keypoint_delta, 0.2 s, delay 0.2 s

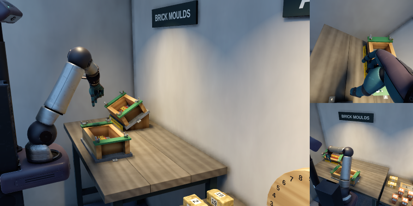R -364 382 1743, 0 100 0, -4 0 100, 54, tips 15 -1 124, 15 94 126, 6 43 74, -10 40 66, -22 40 59. Base. Camera 575, 0 22 98, 100 2 0

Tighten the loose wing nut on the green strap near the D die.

done
